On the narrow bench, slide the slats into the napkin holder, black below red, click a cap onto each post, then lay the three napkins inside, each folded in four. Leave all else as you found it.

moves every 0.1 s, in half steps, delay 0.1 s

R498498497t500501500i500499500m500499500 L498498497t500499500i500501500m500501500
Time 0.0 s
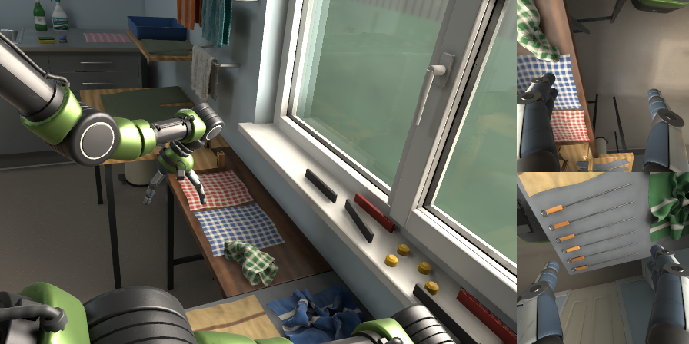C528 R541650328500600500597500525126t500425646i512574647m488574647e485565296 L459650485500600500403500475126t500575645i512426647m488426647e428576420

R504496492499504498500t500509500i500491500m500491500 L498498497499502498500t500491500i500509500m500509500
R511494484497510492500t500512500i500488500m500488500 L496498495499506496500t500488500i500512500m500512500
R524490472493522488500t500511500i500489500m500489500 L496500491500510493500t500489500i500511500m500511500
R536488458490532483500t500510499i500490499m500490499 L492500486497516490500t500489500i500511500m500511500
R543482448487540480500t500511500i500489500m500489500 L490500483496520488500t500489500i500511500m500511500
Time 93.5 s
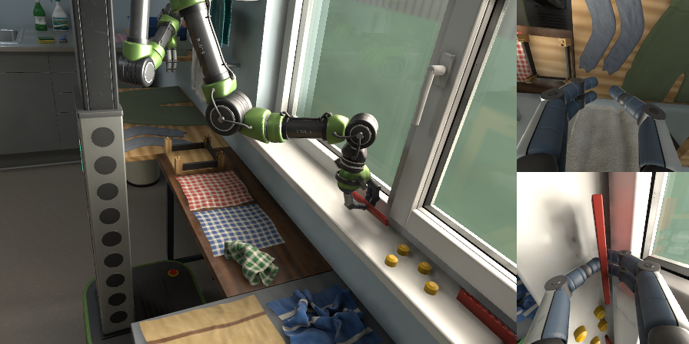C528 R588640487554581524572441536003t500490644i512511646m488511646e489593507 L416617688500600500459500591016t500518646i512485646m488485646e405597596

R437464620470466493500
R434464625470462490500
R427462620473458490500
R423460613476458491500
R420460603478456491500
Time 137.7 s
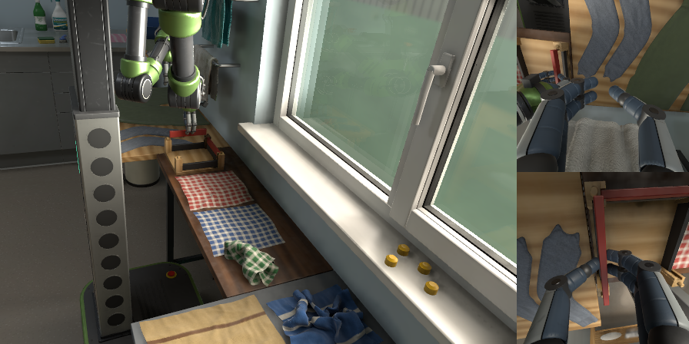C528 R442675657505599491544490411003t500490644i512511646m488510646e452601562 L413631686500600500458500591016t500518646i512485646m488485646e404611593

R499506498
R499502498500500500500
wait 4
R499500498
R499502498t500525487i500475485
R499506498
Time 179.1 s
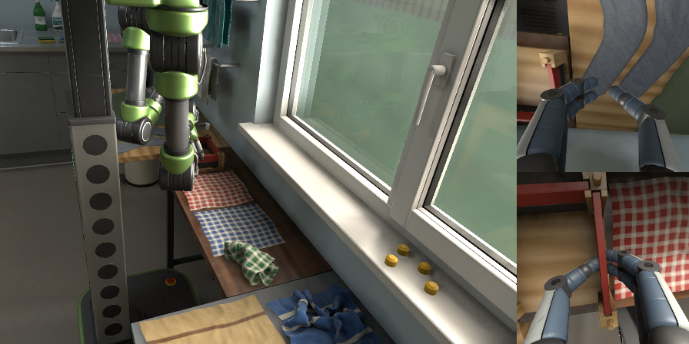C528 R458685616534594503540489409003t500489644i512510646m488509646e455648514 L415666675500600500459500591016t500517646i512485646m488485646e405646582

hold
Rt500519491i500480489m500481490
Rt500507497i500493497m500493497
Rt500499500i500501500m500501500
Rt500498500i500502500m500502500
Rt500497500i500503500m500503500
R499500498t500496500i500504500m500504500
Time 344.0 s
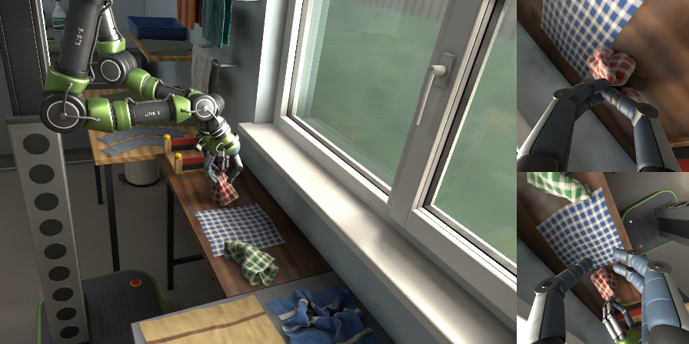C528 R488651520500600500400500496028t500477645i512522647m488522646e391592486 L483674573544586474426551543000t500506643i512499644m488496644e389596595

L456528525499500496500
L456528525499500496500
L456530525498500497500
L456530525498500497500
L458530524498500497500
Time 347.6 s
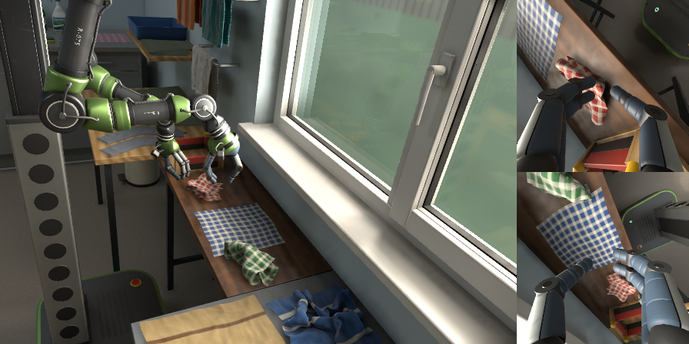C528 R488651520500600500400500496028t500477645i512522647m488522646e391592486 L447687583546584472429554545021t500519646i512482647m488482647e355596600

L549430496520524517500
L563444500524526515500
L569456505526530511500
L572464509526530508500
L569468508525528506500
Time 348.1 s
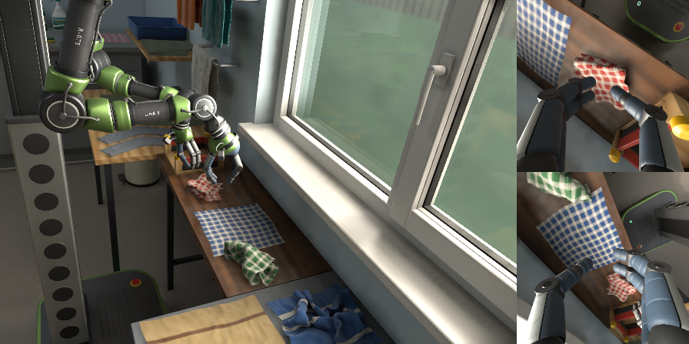C528 R488651520500600500400500496028t500477645i512522647m488522646e391592486 L457675583533592478434539564021t500519646i512482647m488482647e366597599

L563472507524526505500
L552476506520522503500
L539482506517518502500
L522488503
hold
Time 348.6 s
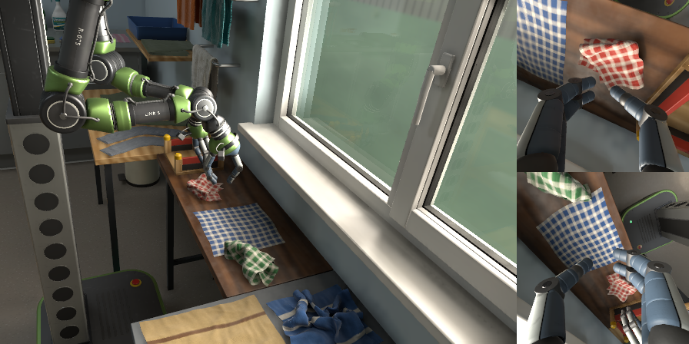C528 R488651520500600500400500496028t500477645i512522647m488522646e391592486 L468670585527595486444527578021t500519646i512482646m488482647e379597596

hold
hold
hold
R498498507500502500500 L502504503501494502500t500501500i500499500m500499500
R496496515500506500500 L506508508504486505500
R496492528500512500500 L511514512504476509500
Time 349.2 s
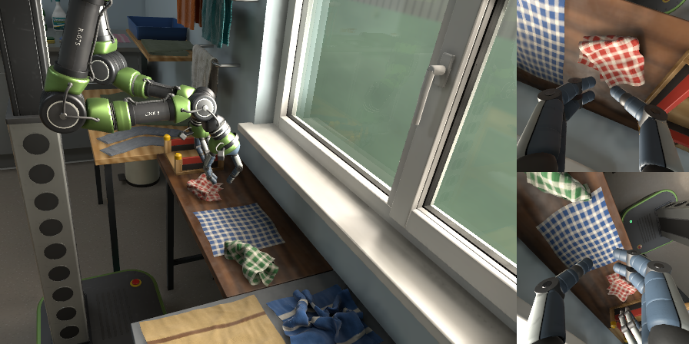C528 R488651521500600500400500496028t500477645i512522647m488522646e391592486 L469670585526596488444525579021t500520646i512481647m488481647e381597596

R496490535500516500500 L516520515505468514500
R497488542499518498500 L520524517505462516500
R496488545500520500500 L522526519504460519500
R496488545500520500500 L520526520504458519500
R496488545500520500500 L520524520503458520500
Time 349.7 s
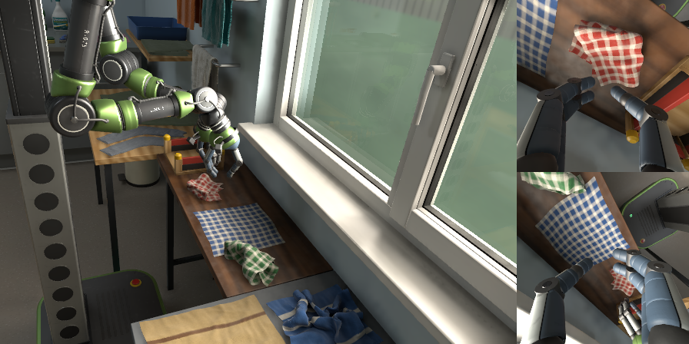C528 R487650528500600500400500507028t500477645i512522647m488522646e396593483 L473675588518598496426517565023t500520646i512481647m488481647e392595594

R496488545500520500500 L520524520502458519500
R494488545500520500500 L520522520502460519500
R495488544500518500500 L520522520500462517500
R494488539500518500500 L519520518499464516500
R497490532500514500500 L514516515498470514500
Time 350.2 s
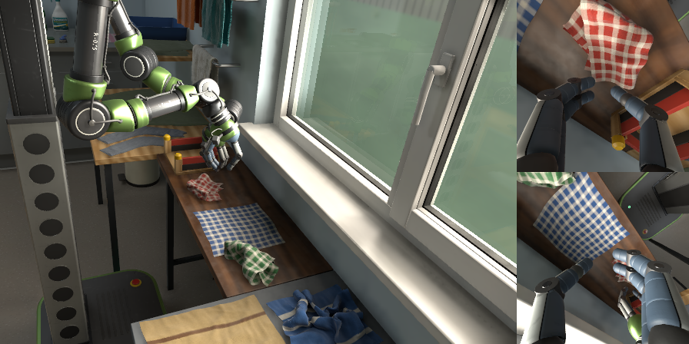C528 R487647537500600500402500520028t500477645i512522647m488522646e403595484 L477680592506600500409505542023t500520646i512481647m488481647e409590593

R496492525500510500500 L508512511498476511500
R496496515500506500500 L505506506
hold
hold
L498498501
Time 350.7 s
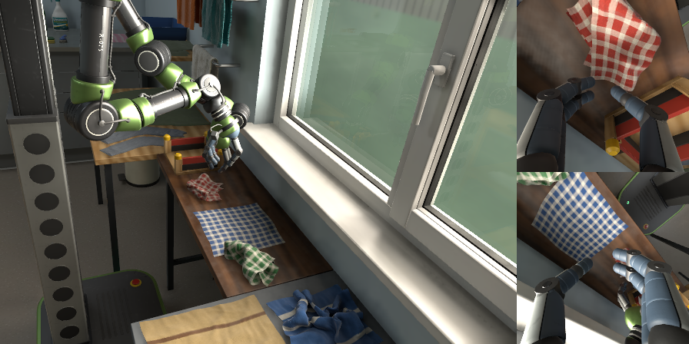C528 R487646541500600500403500526028t500477645i512522647m488522646e407596486 L479682594500600500405500530023t500520646i512481647m488481647e420585594

hold
hold
L498500501
R498508501e501510502 L497510500e500510500
R498526501e501526502 L497526500e500526500
R497546500e501544502 L497544500e503542500
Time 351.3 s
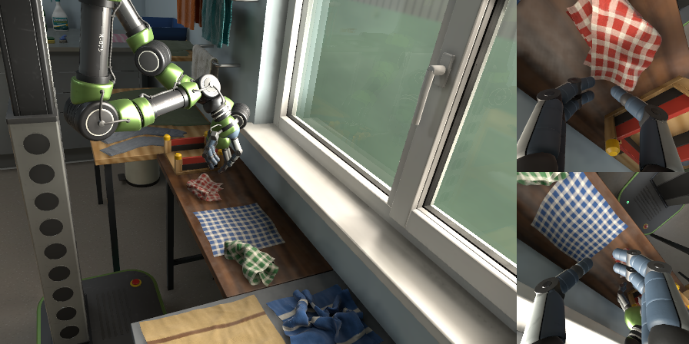C528 R487647541500600500403500526028t500477645i512522647m488522646e407596486 L479683594500600500405500530023t500520646i512481647m488481647e420585594

R497560500e501554502 L497558500e506550501
R497562500e501558502 L500562500e507554500
R498556501e501560502 L500556500e500558500
R498538501e501548502 L498540501e496552501
hold
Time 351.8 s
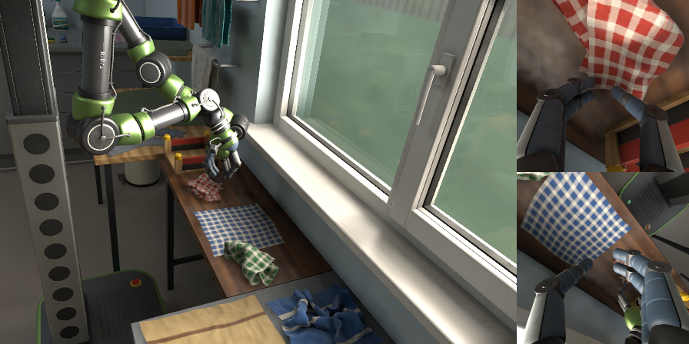C528 R487658541500600500403500526028t500477645i512522647m488522646e407606486 L479694594500600500405500530023t500520646i512481647m488481647e421594594

R497506500
L497500500
hold
hold
hold
hold
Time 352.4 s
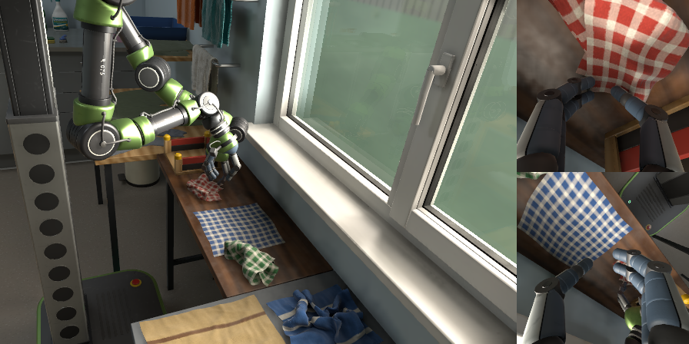C528 R487660541500600500403500526028t500477645i512522647m488522646e407609486 L479696594500600500405500530023t500520646i512481647m488481647e420598594

L498504501
L498510501
L498514501
L498516501
L497514500
hold
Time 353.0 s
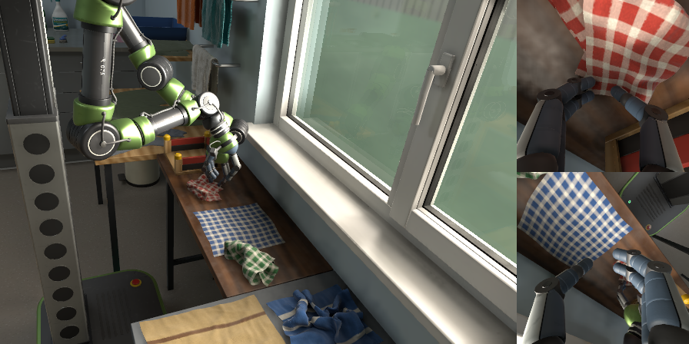C528 R487660541500600500403500526028t500477645i512522647m488522646e407609486 L479698594500600500405500530022t500520645i512481646m488481647e422597594

hold
hold
hold
L496506501t500497500i500503500m500504500
L496504501t500496500i500504500m500505500
Lt500496500m500505500
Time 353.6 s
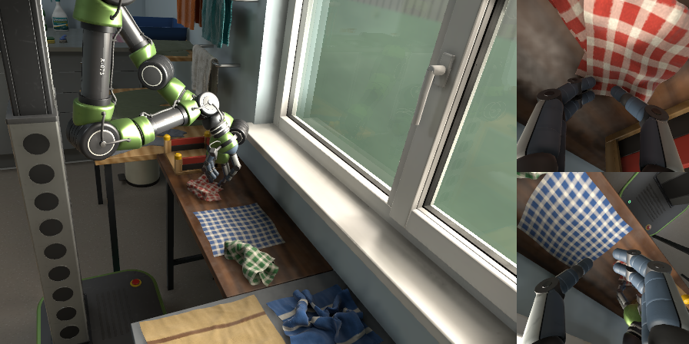C528 R487660541500600500403500526028t500477645i512522647m488522646e407609486 L479698594500600500405500530020t500519645i512482646m488482647e423596594

L497502500t500496500i500504500m500505500
Lt500496500i500504500m500505500
Lm500505500
Lt500496500i500504500m500505500
Lt500496501i500504501m500505500
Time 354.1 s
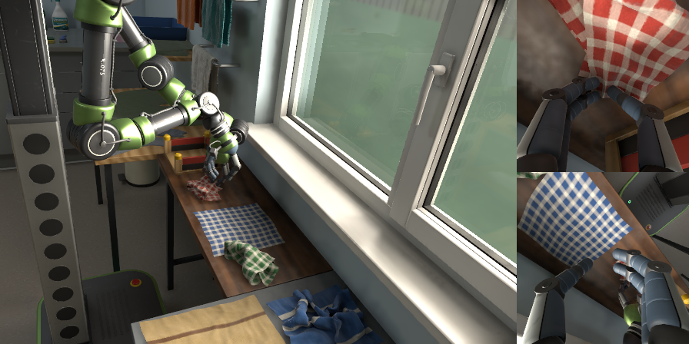C528 R487660541500600500403500526028t500477645i512522647m488522646e407609486 L479698594500600500405500530009t500514645i512487646m488490647e422597594

Lm500505500
L496504501t500496500i500505500m500505500
Lt500495500i500506500m500505500
L496504501t500495500i500506500m500506500
Lt500497500i500505500
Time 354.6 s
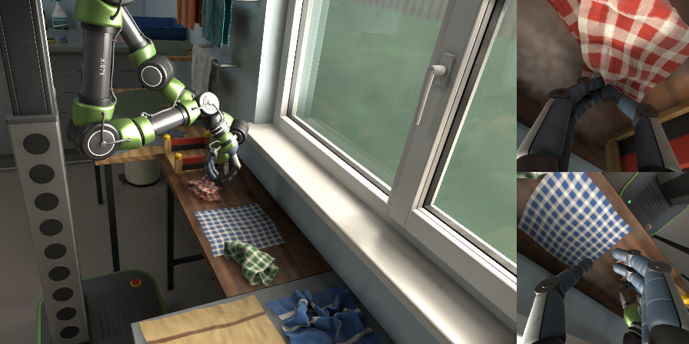C528 R487660540500600500403500526028t500477645i512522647m488522646e407609486 L479697594500600500405500530000t500509646i512493647m488495647e422597594

L496504501t500500499i500506500
L496504501t500492497i500506498m500508497
Lt500480490i500514492m500516491
Lt500470482i500521487m500524485
Lt500469479i500523485m500526483
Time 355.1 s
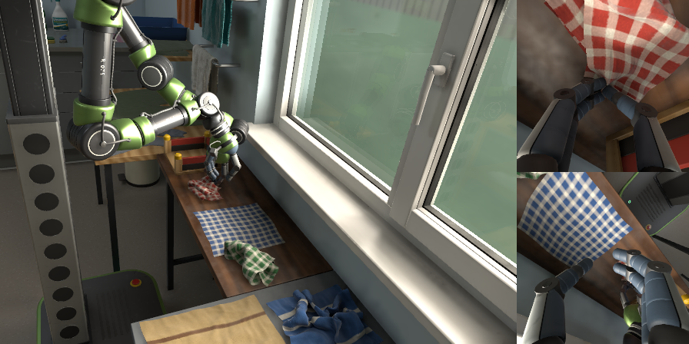C528 R487660541500600500403500526028t500477645i512522647m488522646e407609486 L479697594500600500405500530000t500507645i512497647m488497647e422597594

Lt500470480i500523486m500525484
Lm500525485
hold
hold
L496504501
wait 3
L496494501498496494500
L491482502497490490500
L490464503496484481500
